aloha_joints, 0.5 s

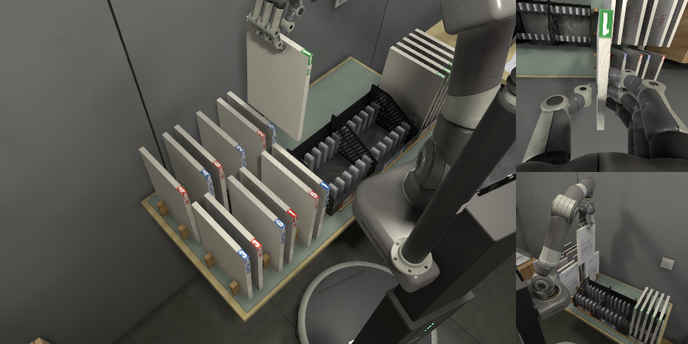R joints 38 20 81 85 -50 109 -101, 491 220 629, -2 9 -100, -30 95 9, 10, tips 0 -17 175, 30 16 178, 0 16 178, -30 17 178. Torso joints 977. Base. Camera -269 612 1261, 53 -23 -82, -42 -91 -2
[0.666, 0.352, 1.413, 1.477, -0.878, 1.896, -1.760, 0.07, 0.000, -0.017, 0.175, 0.030, 0.016, 0.178, 0.000, 0.016, 0.178, -0.030, 0.017, 0.178, 0.977, 0.000, 0.000, 0.000]

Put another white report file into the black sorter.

[1.144, 0.324, 1.618, 1.612, -0.826, 1.850, -1.981, 0.00, 0.000, 0.001, 0.167, 0.030, 0.004, 0.174, 0.000, 0.006, 0.174, -0.030, 0.006, 0.174, 0.978, 0.000, 0.000, 0.000]
